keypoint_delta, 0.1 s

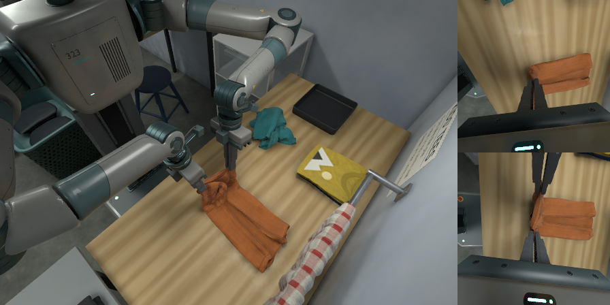R -89 697 357, 22 97 3, 66 -13 -74, 4. L 4 702 440, 1 97 -23, 70 -17 -70, 4. Base. Camera 1608, 0 82 57, 100 0 0

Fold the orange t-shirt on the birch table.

R533486467507500494501500501 L532486469499501501505500494 B500500500
